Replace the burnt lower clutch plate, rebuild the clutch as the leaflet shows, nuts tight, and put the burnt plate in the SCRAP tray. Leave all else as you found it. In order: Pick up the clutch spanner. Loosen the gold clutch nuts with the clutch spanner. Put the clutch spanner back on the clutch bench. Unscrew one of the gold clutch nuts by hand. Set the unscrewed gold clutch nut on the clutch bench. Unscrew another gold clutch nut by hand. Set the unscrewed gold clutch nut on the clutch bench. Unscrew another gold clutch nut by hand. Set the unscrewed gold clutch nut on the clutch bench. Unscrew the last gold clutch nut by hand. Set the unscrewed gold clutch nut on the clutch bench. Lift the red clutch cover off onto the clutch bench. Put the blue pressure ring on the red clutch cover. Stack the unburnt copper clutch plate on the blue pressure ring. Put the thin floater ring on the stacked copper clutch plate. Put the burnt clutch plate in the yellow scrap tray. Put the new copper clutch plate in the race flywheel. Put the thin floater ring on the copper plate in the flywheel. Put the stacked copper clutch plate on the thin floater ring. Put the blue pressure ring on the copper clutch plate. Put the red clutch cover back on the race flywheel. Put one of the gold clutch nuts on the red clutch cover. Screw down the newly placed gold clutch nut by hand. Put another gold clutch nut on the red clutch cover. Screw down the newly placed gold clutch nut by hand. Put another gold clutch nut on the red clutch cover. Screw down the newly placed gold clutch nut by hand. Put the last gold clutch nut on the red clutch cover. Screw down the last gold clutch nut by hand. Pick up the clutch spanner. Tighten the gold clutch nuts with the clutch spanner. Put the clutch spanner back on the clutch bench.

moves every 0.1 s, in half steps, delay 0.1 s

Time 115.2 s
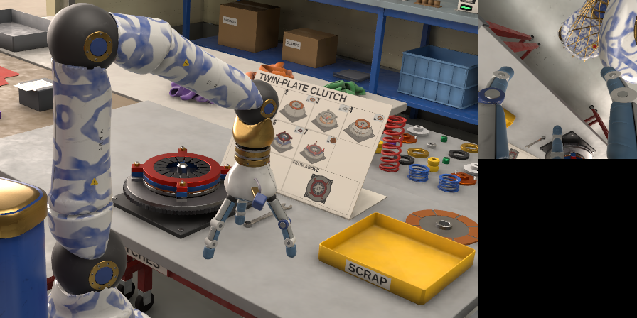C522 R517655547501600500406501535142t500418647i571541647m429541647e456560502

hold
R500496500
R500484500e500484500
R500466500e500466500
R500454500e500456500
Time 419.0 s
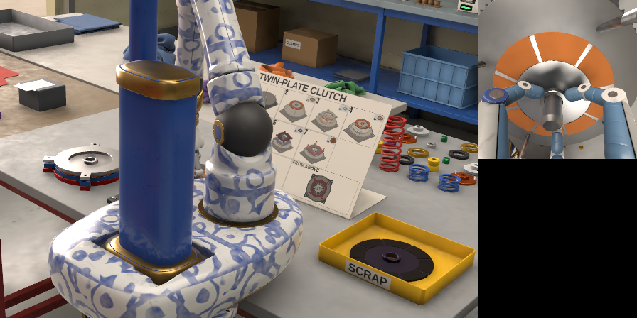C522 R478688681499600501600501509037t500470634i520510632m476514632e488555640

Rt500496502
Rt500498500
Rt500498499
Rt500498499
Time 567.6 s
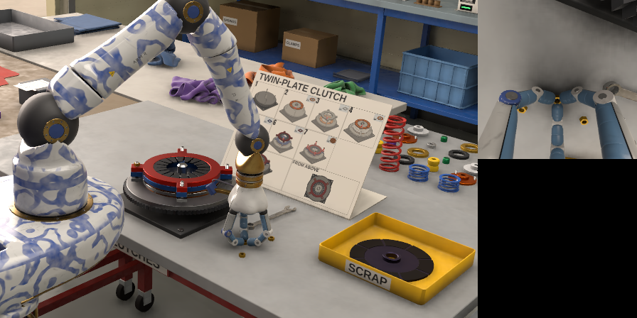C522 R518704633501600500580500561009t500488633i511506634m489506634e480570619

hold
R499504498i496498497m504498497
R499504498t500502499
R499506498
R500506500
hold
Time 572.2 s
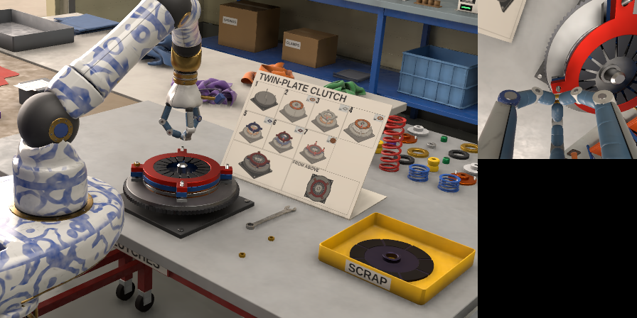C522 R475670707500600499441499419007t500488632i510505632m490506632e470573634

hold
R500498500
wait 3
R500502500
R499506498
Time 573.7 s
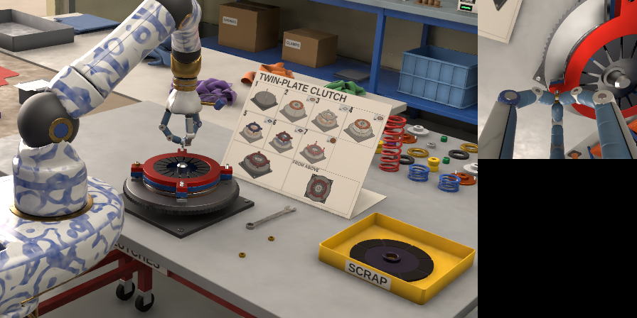C522 R475674707500600500441500419007t500488632i510505632m490506632e471573634

R499510498
R499508498
R500506500
hold
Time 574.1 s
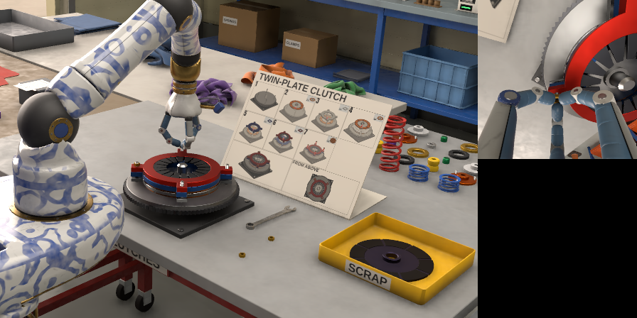C522 R475676706500600500441500419007t500488632i510505632m490506632e471574635

hold
hold
R500500500500546500500
R500500500500592500500i494495495m506495495
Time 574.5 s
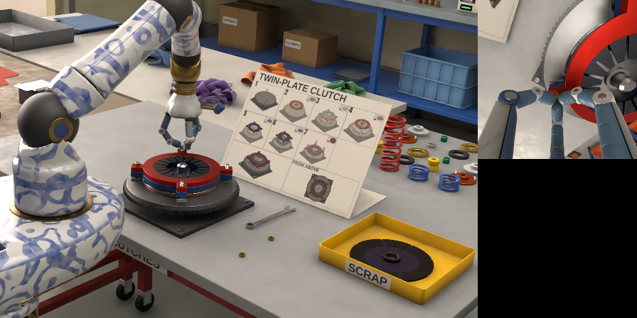C522 R475676707500600500438500421007t500488632i510505632m490506632e471575635

R500500500499614498500
R500500500499616498500
R500500500497616500500
R500500500498616501500t500505496i495495496m505496496
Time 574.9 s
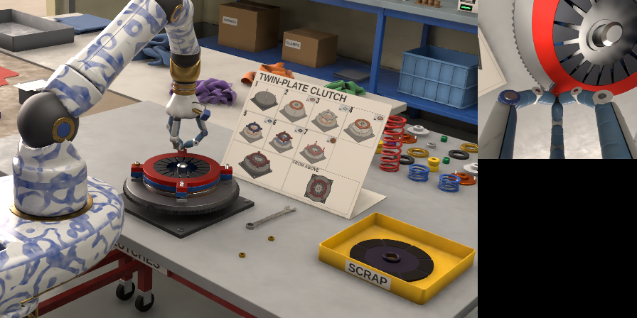C522 R475676707500600500400500491007t500488632i510505632m490506632e465571637

R502500499500616500500
R502500499499616498500
R502500499499616498500
R502500499499616498500
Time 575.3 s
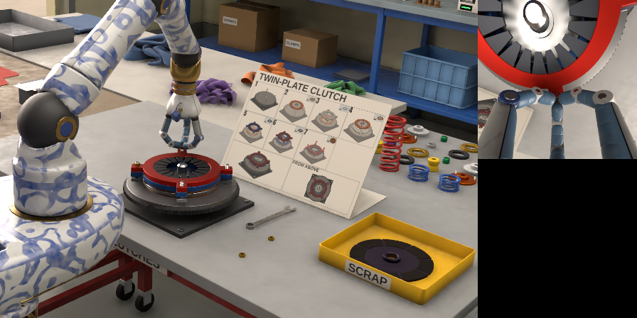C522 R475676707500600500427500569007t500488632i510505632m490506632e459569640

R502498499499616498500
R502498499497616500500
R500500497500616500500
R500500497500616500500
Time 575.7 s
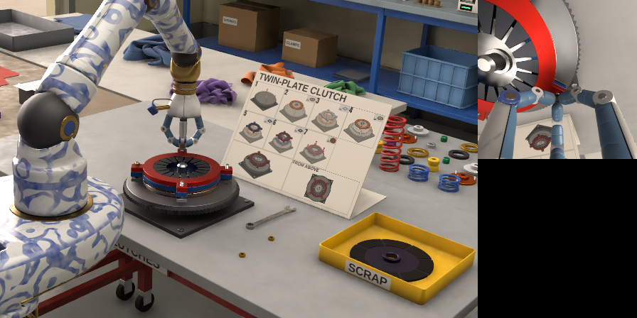C522 R475676707500600500503500600007t500488632i510505632m490506632e453568643

R500498497499616498500
R500498497497616500500
R499500498499616498500
R499500498499614498500
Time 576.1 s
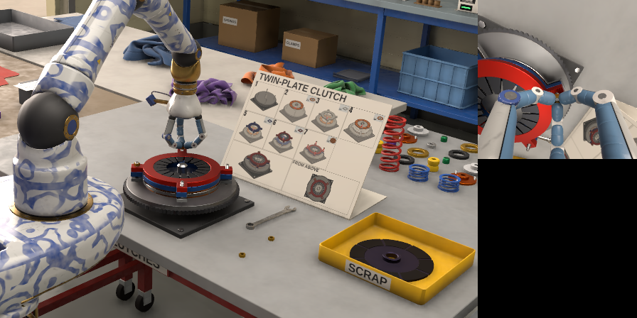C522 R475676707500600500577500564007t500488632i510505633m490506632e446568646

R499500498499614498500
R499500498500616500500
R499498498500616500500
R499498498499616498500
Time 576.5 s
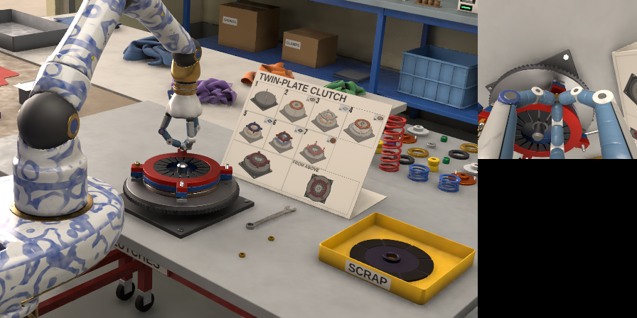C522 R475676707500600500599500485007t500488632i510505633m490506632e440568649

R500498500499616498500
R500498500499616498500
R500498500499614498500
R500498500499616498500t500503498i496497497m504497497
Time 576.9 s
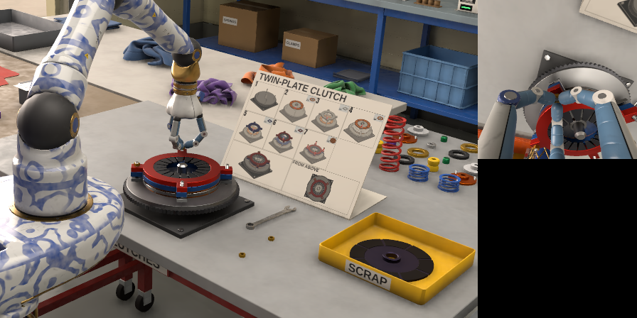C522 R475676707500600500554500416007t500488632i510505633m490505632e434570652

R500498500500616500500t500501499i499499499m501499499
R500498500500608500500t500499500i501500500m499500500
R500500500499568498500t500498500i501501500m499501500
R500500500499526498500t500497500i502502500m498501500
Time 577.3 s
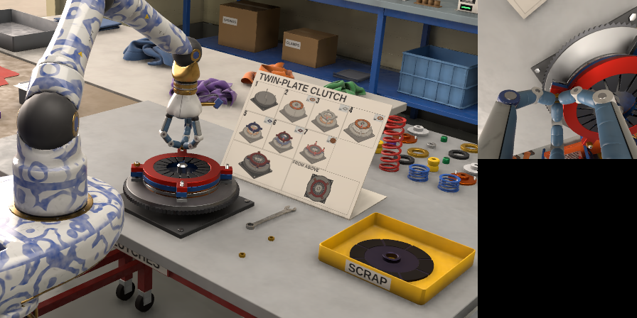C522 R475676707500600500478500402009t500487631i511505633m489506633e428572654

Rt500497500i503502500m498502500
Rt500494501i507504500m494504500
hold
Ri504503500
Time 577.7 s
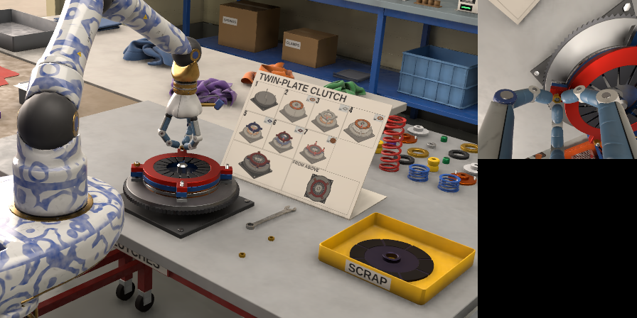C522 R475676707500600500474500403019t500482632i515508632m485508632e427573655

hold
hold
R500500500500450500500
R500502500501400502500
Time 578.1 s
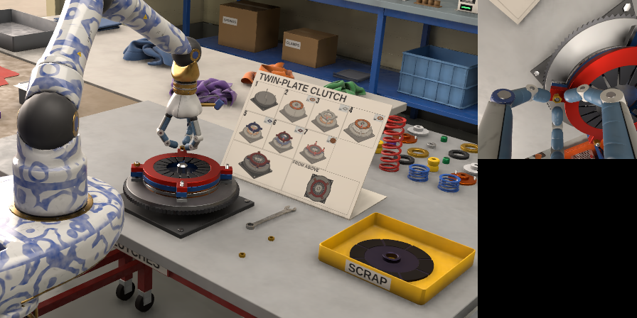C522 R475676707500600500477500403024t500480632i518510633m483510633e427573655

R502500499501378502500
R502500499501378502500
R500500500501378502500
R500502500501378502500
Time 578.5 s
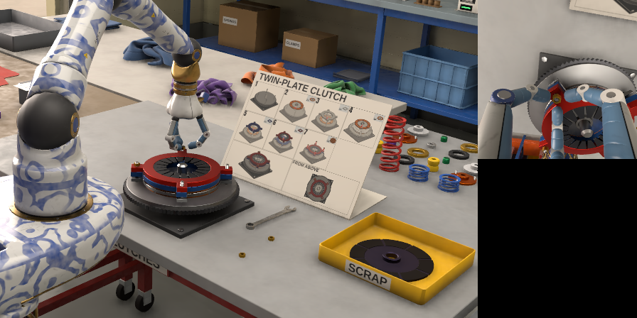C522 R475676707500600500560500420024t500480632i518510633m483510633e433570652

R500500500500376500500
R500500500503376500500
R500500500501378502500
R500500497501378502500
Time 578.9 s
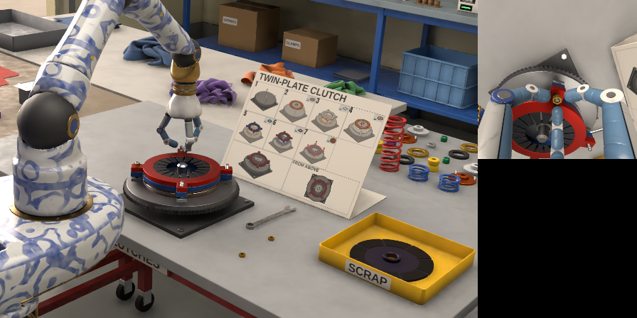C522 R475677707500600500600500497024t500480632i518510633m483510633e440569649

R500500500501378502500
R500500500501378502500
R500502500500376500500
R500502500500376500500
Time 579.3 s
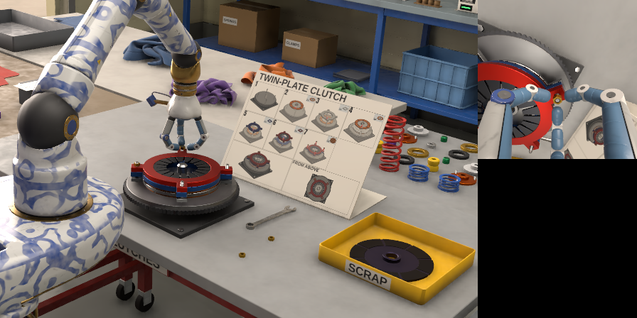C522 R475677707500600500565500576024t500480632i518510633m483510633e447568646

R500500500501378502500
R500500500501378502500
R500502500501376502500
R499502498500378500500
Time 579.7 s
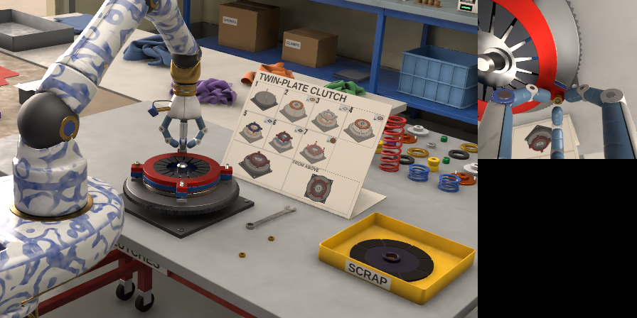C522 R475677707500600500480500598024t500480632i518510633m483510633e453568643

R502500499500378500500
R500500500501378502500
R500500500501378502500
R500502500501376502500
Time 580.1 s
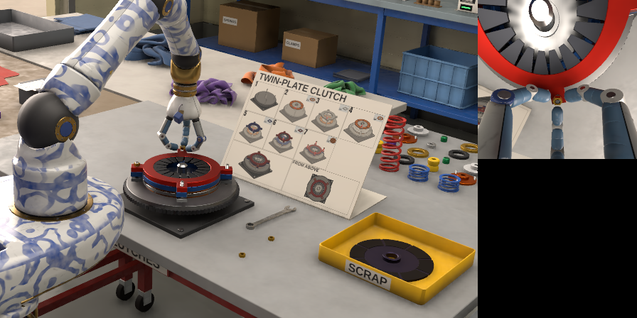C522 R475678707500600500411500546024t500480632i518510633m483510633e460570640

R499502498500376500500
R500500500500378500500t500503500i498499500m502499500
R500500500501378502500t500505500i496498500m504498500
R500500500501378502500t500505500
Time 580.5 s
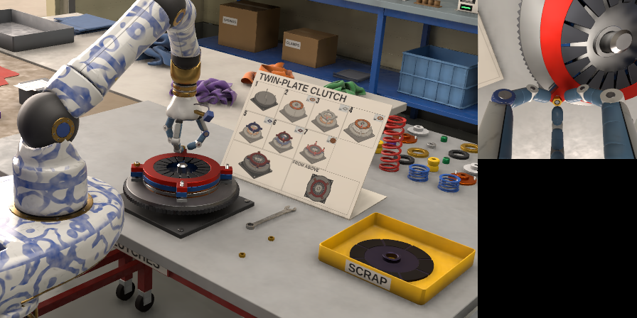C522 R475678707500600499409500459022t500481633i517510633m483510633e467573638

R500502500503378500500t500504500i496497500m504497500
R500500500503386500500t500504500i496497500m504497500
R502500499501426502500t500504500i496497500m504497500
R500500500500472500500t500499500i495498500m501500500
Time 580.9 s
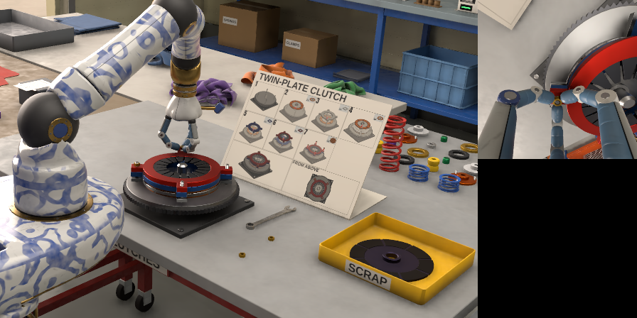C522 R475678707500600500469500405012t500487633i512507633m488507633e473577635

Rt500501499i498499498m503499498
Rt500503497i496498496m506497495
R499500498500508500500i495498496m506497496
R499500498500550500500
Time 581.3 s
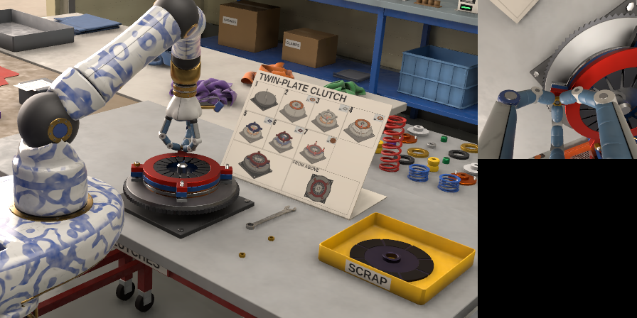C522 R475678707500600500473500404010t500487632i511506632m488506632e474577635

R500500500500596500500
R500498500500618500500
R500498500498622501500t500503498i495497496m506497496
R500500500497624500500t500504498i494497496
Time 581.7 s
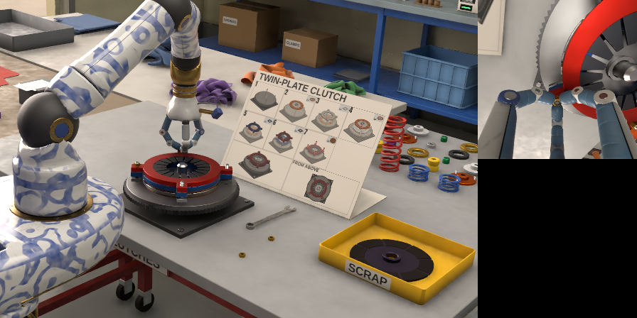C522 R475678707500600500419500441009t500487632i511506632m489506632e470575636

R500500500499624498500m507496496
R500498500499622498500
R500498500500622500500
R500500500497624500500
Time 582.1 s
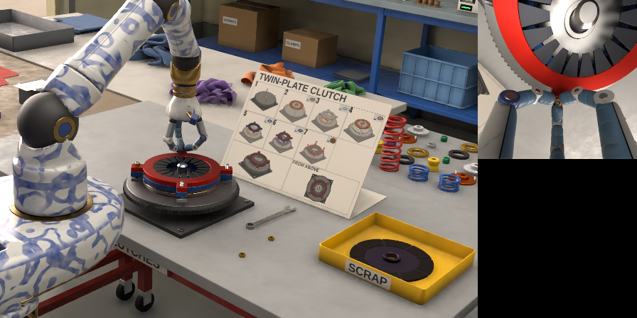C522 R475678707500600500404500527009t500488632i511506632m489506632e463571639

R500500497497624500500
R500500500499622498500
R500500500499622498500
R500500500500624500500
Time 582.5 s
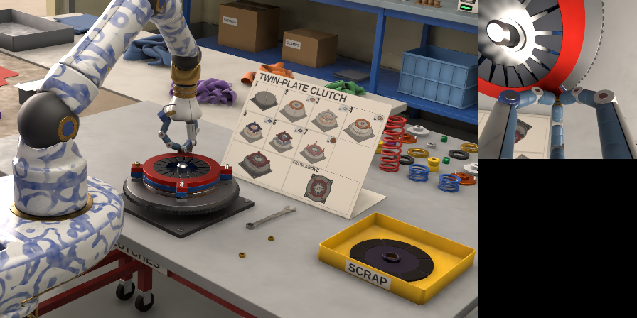C522 R475678707500600500461500592009t500488632i511506632m489506632e457569642

R500500500500624500500
R500500500499622498500
R500500500497622500500
R502500499499622498500
